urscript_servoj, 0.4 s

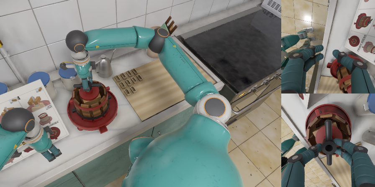R joints 103 47 -68 85 -81 99 -75, 504 -99 237, 1 0 -100, 72 -69 1, 23, tips 0 -21 145, 12 20 147, -12 19 146. L joints 106 72 -79 118 -72 82 58, 398 167 219, 2 -8 -100, 98 -18 4, 21, tips 0 19 146, 12 -19 147, -12 -18 147. Torso joints 474. Base. Camera 27 196 924, 33 -48 -81, -77 -63 6
servoj([1.7903, 0.8169, -1.1793, 1.4878, -1.4222, 1.7270, -1.3062]) # right
rq_move(208) # right
set_thumb([0.000, -0.021, 0.145]) # right
set_index([0.012, 0.020, 0.147]) # right
set_middle([-0.012, 0.019, 0.146]) # right
servoj([1.8578, 1.2592, -1.3765, 2.0595, -1.2529, 1.4313, 1.0101]) # left
rq_move(213) # left
set_thumb([0.000, 0.019, 0.146]) # left
set_index([0.012, -0.019, 0.147]) # left
set_middle([-0.012, -0.018, 0.147]) # left
set_torso([0.474])
set_base([0.000, 0.000, 0.0000])

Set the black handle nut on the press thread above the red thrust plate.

servoj([1.8088, 0.8123, -1.2085, 1.4803, -1.4076, 1.7139, -0.6053]) # right
rq_move(238) # right
set_thumb([0.000, 0.005, 0.134]) # right
set_index([0.012, -0.002, 0.138]) # right
set_middle([-0.012, 0.000, 0.138]) # right
servoj([1.8590, 1.2603, -1.3758, 2.0603, -1.2525, 1.4317, 1.0102]) # left
set_middle([-0.012, -0.019, 0.147]) # left
set_base([0.000, 0.000, 0.0003])
